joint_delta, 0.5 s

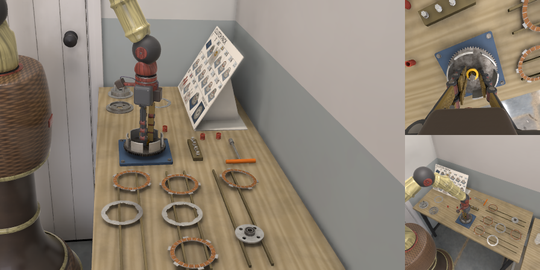R joints 22 22 37 92 0 29 -9, 528 -200 877, -1 0 -100, -22 -97 0, 28. Torso joints 279. Base. Camera 556 -1539 1544, 10 89 -44, 99 -8 6

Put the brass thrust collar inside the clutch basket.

R500503503499500493500512
